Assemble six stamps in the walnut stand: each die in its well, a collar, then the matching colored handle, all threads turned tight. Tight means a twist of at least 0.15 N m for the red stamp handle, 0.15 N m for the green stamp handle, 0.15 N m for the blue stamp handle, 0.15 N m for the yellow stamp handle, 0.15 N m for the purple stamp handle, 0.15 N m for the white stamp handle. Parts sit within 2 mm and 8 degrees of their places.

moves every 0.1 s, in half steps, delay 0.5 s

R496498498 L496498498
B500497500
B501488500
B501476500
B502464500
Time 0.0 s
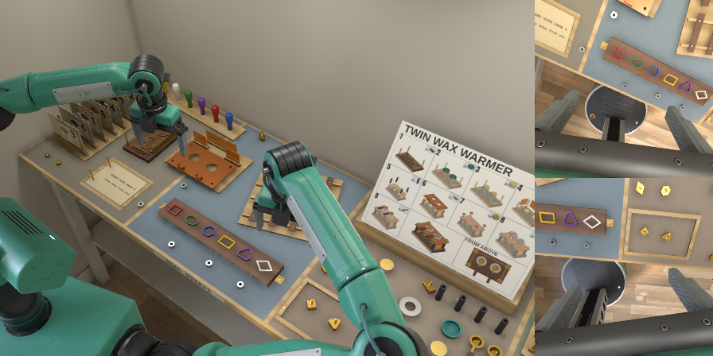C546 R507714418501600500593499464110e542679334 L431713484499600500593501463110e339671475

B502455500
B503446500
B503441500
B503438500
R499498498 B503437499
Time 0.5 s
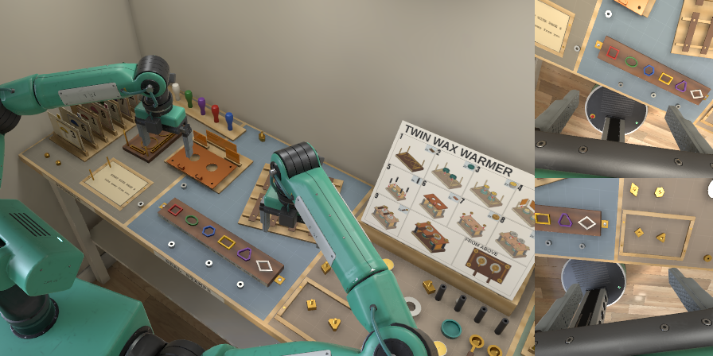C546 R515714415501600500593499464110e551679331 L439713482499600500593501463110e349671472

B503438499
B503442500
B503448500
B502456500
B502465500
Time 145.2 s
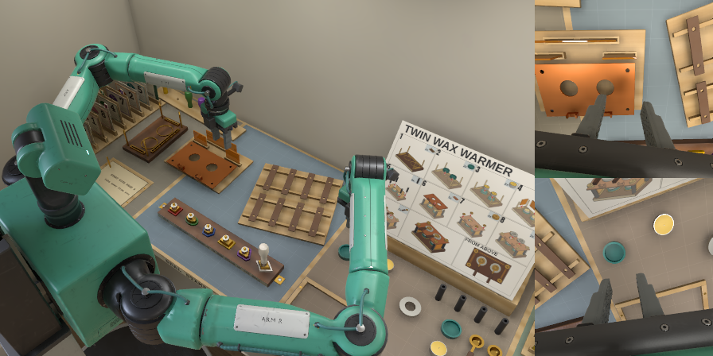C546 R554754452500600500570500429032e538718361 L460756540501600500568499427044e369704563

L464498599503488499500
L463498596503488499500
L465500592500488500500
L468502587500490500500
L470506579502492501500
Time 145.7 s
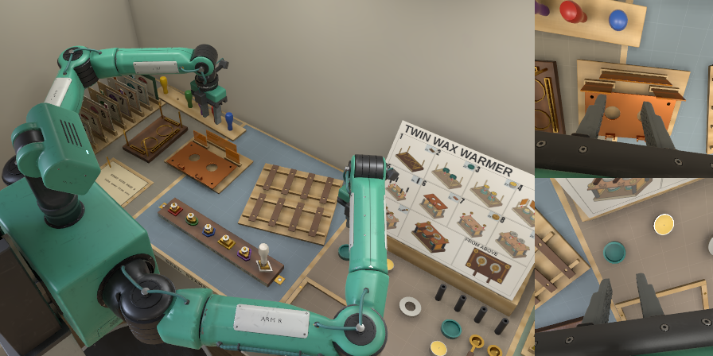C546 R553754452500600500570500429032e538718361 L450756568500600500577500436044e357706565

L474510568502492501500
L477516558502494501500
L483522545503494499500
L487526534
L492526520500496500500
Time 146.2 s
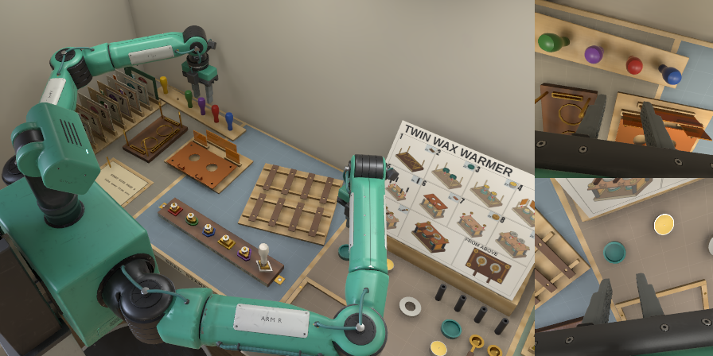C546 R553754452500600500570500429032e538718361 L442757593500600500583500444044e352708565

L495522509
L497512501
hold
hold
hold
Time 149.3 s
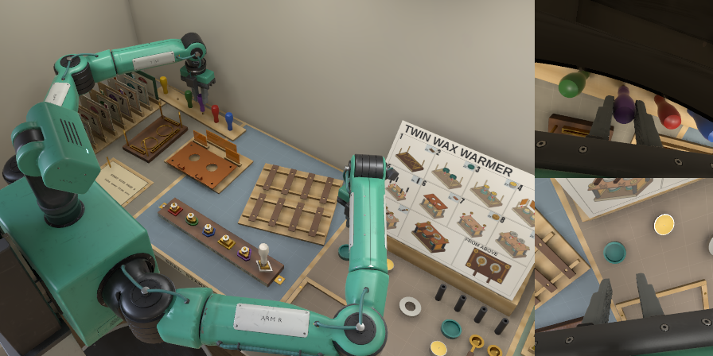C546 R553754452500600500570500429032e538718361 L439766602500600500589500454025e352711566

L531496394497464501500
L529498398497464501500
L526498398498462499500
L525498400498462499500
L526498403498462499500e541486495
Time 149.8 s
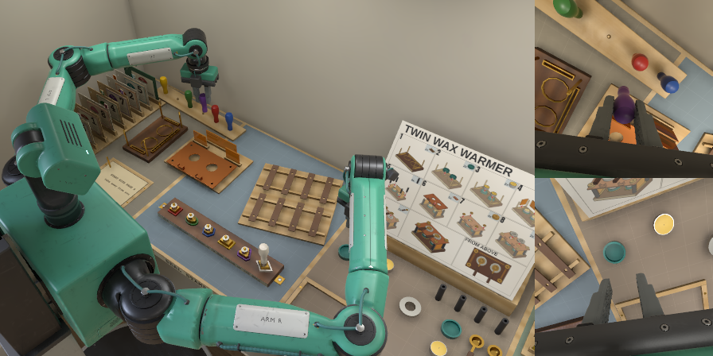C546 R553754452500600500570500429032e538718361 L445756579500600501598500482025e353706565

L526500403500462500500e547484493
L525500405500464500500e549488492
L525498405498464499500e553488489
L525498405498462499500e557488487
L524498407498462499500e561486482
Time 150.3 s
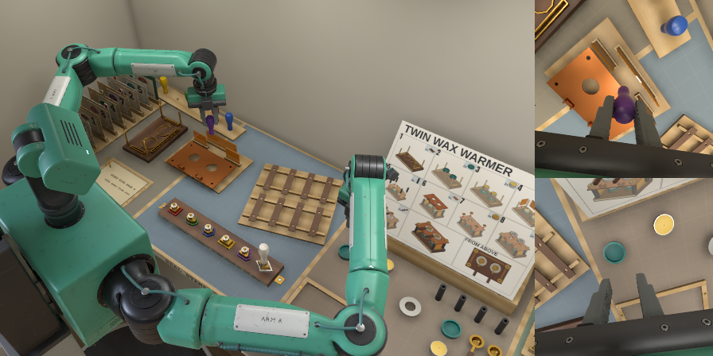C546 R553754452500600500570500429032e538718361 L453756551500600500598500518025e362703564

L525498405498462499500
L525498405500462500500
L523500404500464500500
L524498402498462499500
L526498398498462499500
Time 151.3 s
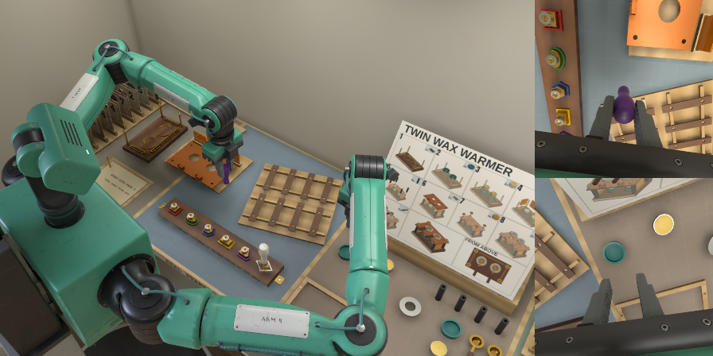C546 R554754452500600500570500429032e538718361 L468756498500600500562500578025e395694552

L523514404498470499500
L519524415498474499500
L512530443498480499500
L506530471500486500500
L501518489
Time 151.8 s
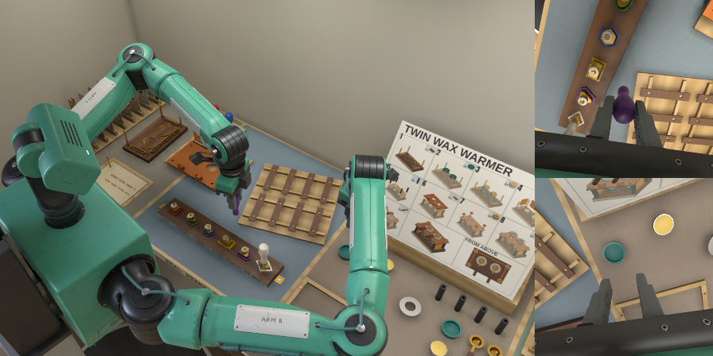C546 R554754452500600500570500429032e538718361 L476756469499600501532500595025e417689535

hold
L497498501499500497500
L497498501
L497498501500500500500
hold
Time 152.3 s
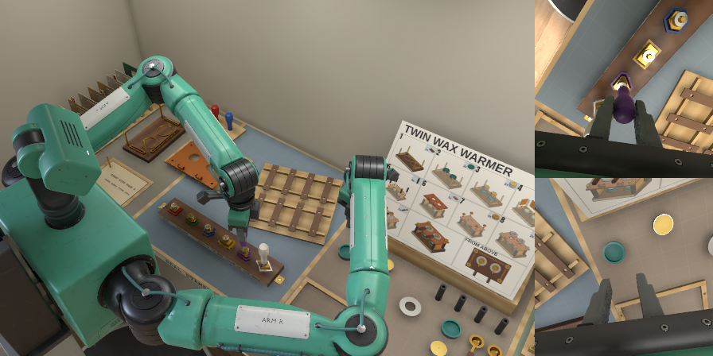C546 R554754452500600500570500429032e538718361 L480764452499600500513500599025e426691526

L498502499
L498504499
L497506501
L496508500
L496508500
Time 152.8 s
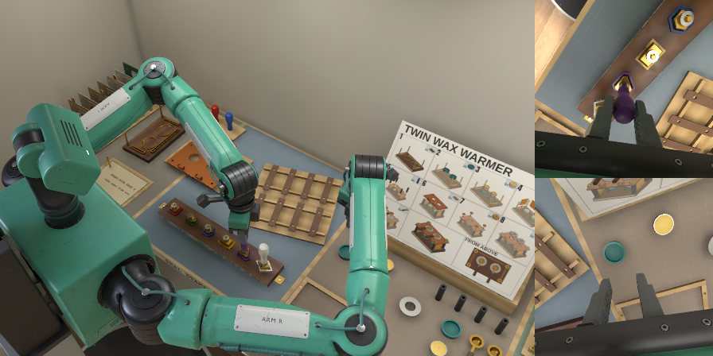C546 R554754452500600500570500429032e538718361 L480764452500600500512500599025e426691526

L498506499
L498504499
hold
hold
L498502499501522498500
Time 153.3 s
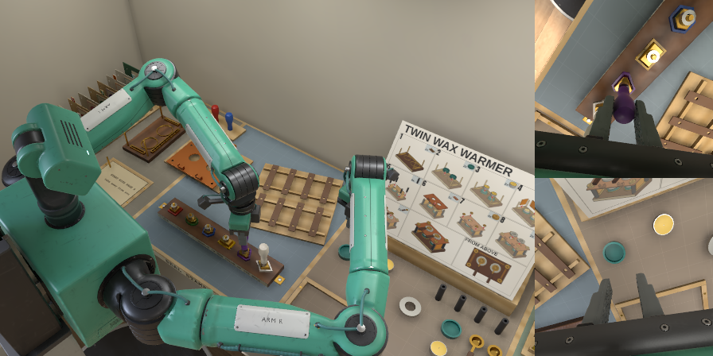C546 R554754452500600500570500429032e538718361 L480766452500600500512500599025e427693526

L498502499501550498500
L497502501498574499500
L497502501498590499500e501520507
L497502501501598498500
L498502499501600498500
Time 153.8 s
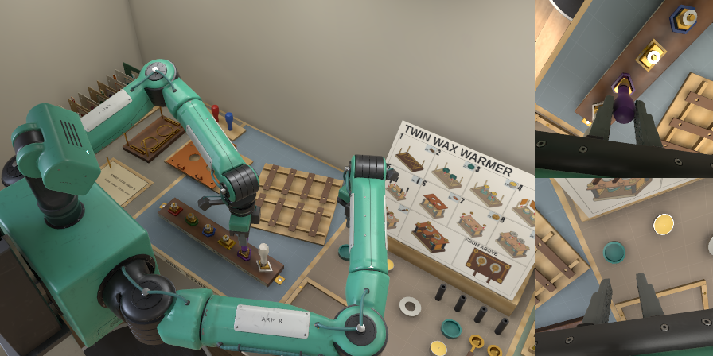C546 R554754452500600500570500429032e538718361 L480766452499600500519500598025e427693526

L497502501500602500500
L497502501500602500500
L497502501500600500500
L497502501501600498500
L497502501501600498500
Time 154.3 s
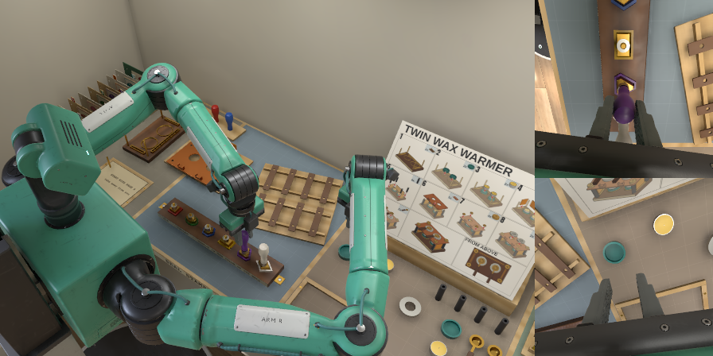C546 R554754452500600500570500429032e538718361 L480766452500600500585500552025e427698527

L499502502500600500500
L499502502500600500500
L499502502500602500500e501512503
L500502500501602498500
L500502500501600498500
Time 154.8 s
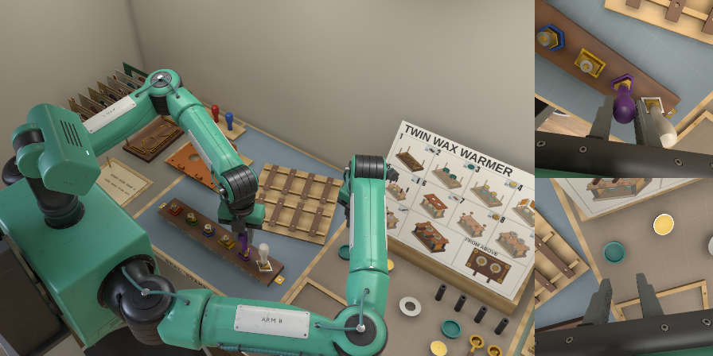C546 R554754452500600500570500429032e538718361 L480767452500600501592500461025e428703528

L500502500501600498500
L500502500499600497500
L498502499499602497500
L498502499501598498500
L498502499501580498500
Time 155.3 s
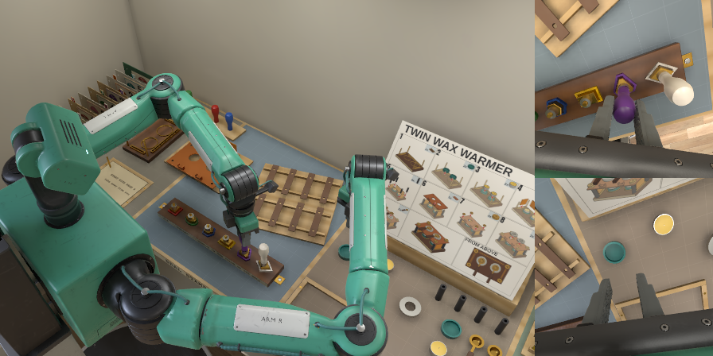C546 R553754452500600500570500429032e538717361 L480767452499600500522501402025e428706529

L498502499500556500510
L497502501498532499500
L497502501499510497500
L497498501501478498500
L498496499500448500500
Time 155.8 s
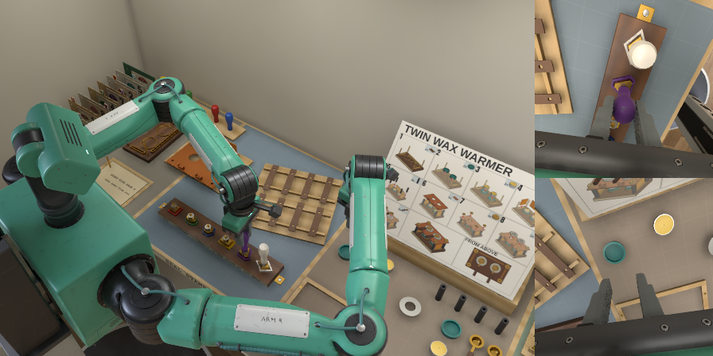C546 R554754452500600500570500429032e538717361 L480767452500600500438500421025e428710529

L498498499500422500500
L497498501500402500500
L497498501498394499500e498486499
L497498501498390499500
L497498501500390500500
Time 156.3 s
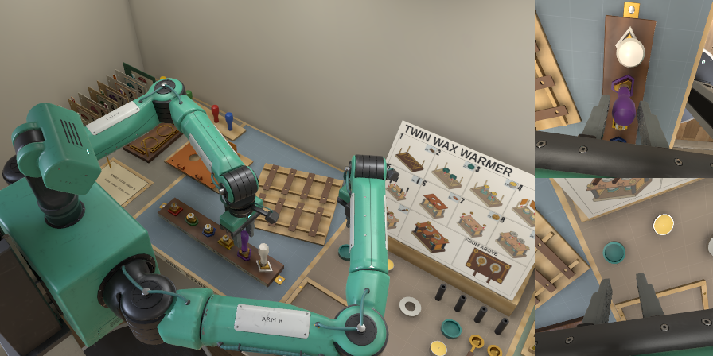C546 R554754452500600500570500429032e538717361 L480767452500600500443500418035e428710529

L498498499500392500500
L498498499498392499500
L496498500498392499500
L496498500497392501500e499486497
L497498501499392502500
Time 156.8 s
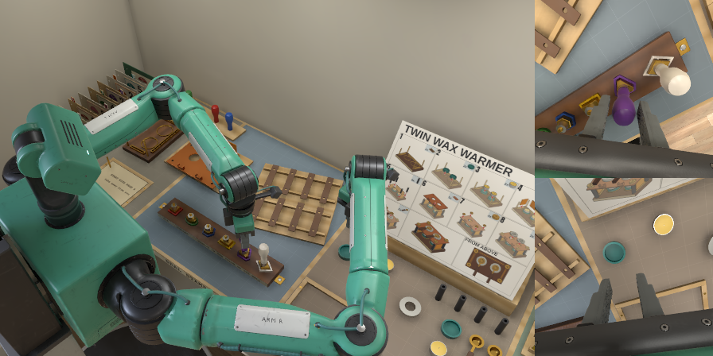C546 R554754452500600500570500429032e538718361 L480767452500600501538500407035e428706529

L497498501500392500500
L498498499500390500500
L498498499500392500500
L497498501500392500500
L496498500498392499500e496476495
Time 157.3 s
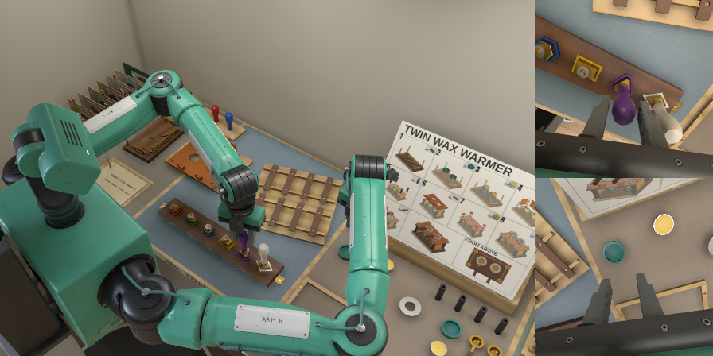C546 R554754452500600500570500429032e538718361 L480767452499600500600501495035e428702528

L496500498498390499500
L498498499500392500500
L497498501500392500500
L497498501500392500500
L496498498500392500500
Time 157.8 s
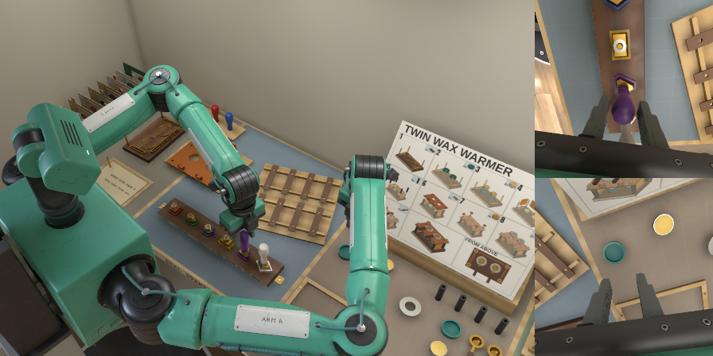C546 R554754452500600500570500429032e538718361 L480767452499600500563500578035e427697527

L498498499500392500500
L496498498498392499500
L497498501498392499500
L497498501499394502500e498468483
L498498499499392502500
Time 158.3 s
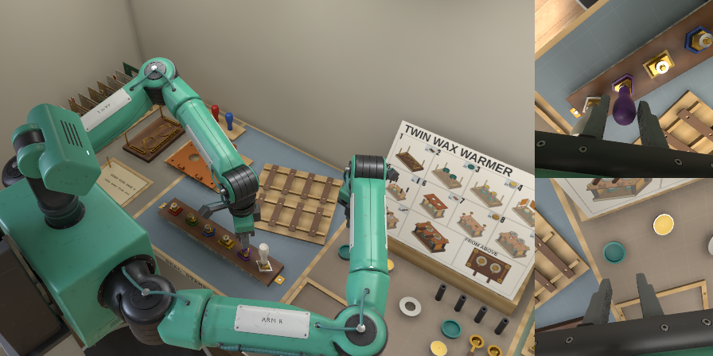C546 R554754452500600500570500429032e538718361 L480767452500600500464500593035e426690525

L496498498500396500500
L496498500500416500500
L497498501500440500500
L497498501500468500500
L498498499500490500500
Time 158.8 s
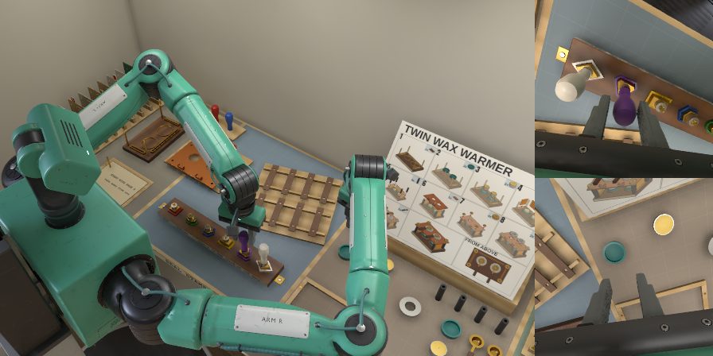C546 R554754452500600500570500429032e538718361 L480767452500600500401500517035e425681521

hold
L497498501
hold
hold
L496498500
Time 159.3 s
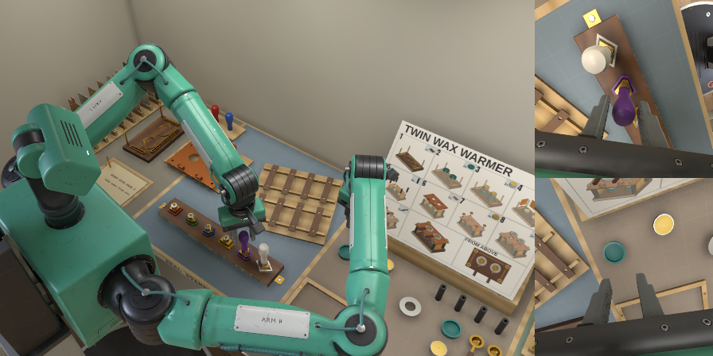C546 R554754452500600500570500429032e538718361 L480767452500600500405500469035e425676518

L495498502
hold
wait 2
L498500499500524500480
L497500501500554500500
L497498501501578498500
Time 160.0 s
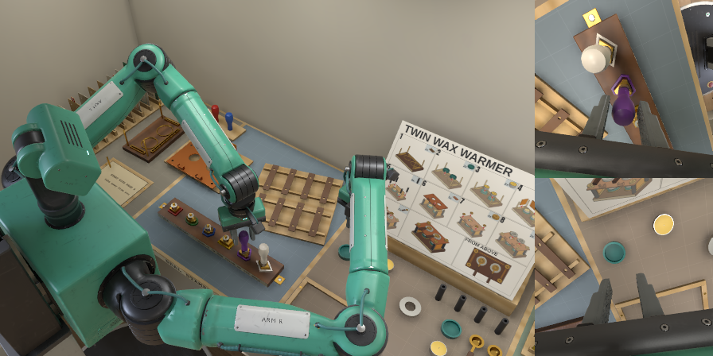C546 R554754452500600500570500429032e538718361 L480767452500600500405500469035e424676518

L497500501501596498500
L497500501500606500500
L497500501500606500500
L497500501501606498500
L497500501501608498500
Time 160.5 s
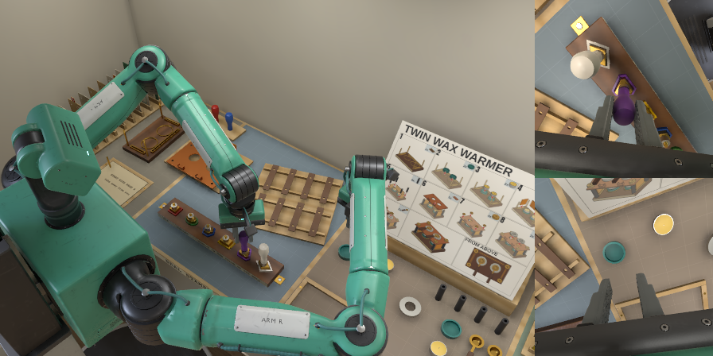C546 R554754452500600500570500429032e538718361 L480767452500600500400500505025e425679520

L497500501500608500500
L497500501500606500500
L497500501501606498500
L497500501501608498500
L497500501500608500500e504522505
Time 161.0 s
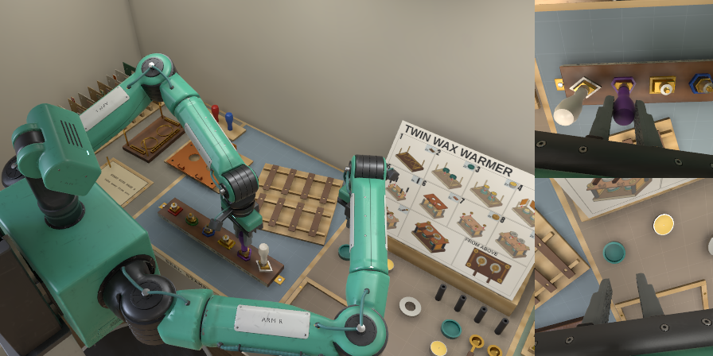C546 R554754452500600500570500429032e538718361 L480767452500600500452500588025e426689525

L497500501500606500500
L496500500500606500500
L496500500501608498500
L497500501500606500500
L497500501502608501500
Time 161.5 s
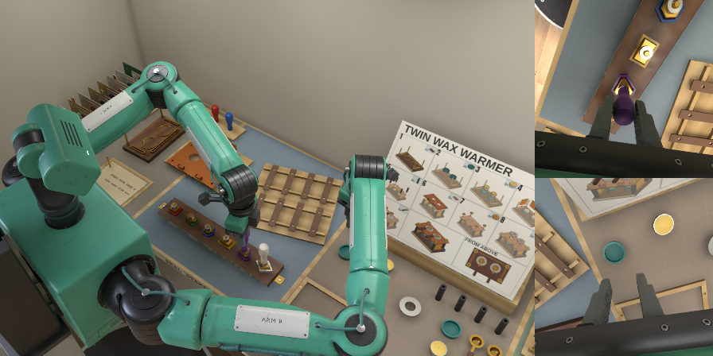C546 R554754452500600500570500429032e538718361 L480767452500600500550500586025e427696527

L497500501502608501500
L496500500500606500500
L496500500500606500500
L496500500500608500500e502512501
L496500500502608501500
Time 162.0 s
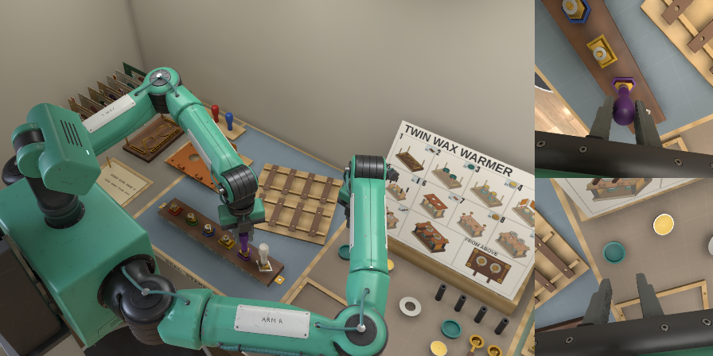C546 R554754452500600500570500429032e538718361 L480767452500600500600500491025e427702529

L496500500503606499500
L496500500502606501500
L497500501502606501500
L497500501502608501500
L497500501502604501500
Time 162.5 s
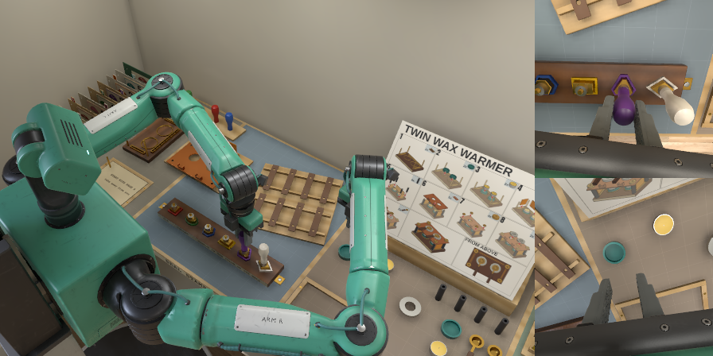C546 R554754452500600500570500429032e538717361 L480767452500600500554500416025e428706529

L497500501500586500500
L497500501501560498510
L496500500501534498500
L496500500500508500500
L497498501500478500500
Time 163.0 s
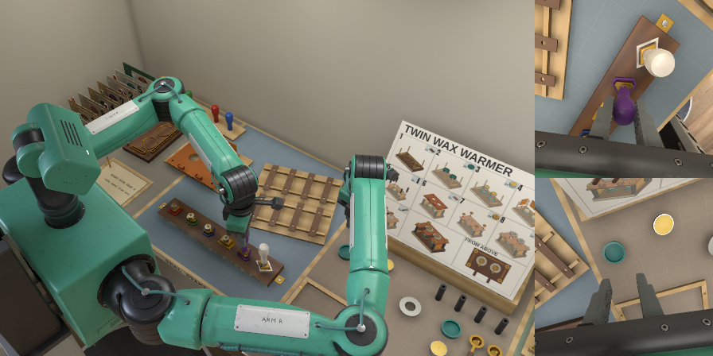C546 R554754452500600500570500429032e538717361 L480767452500600500450500413025e428710530

L498496499500448500500
L498496499500420500500
L498498499500402500500e498484499
L497500501500394500500
L497498501500392500500
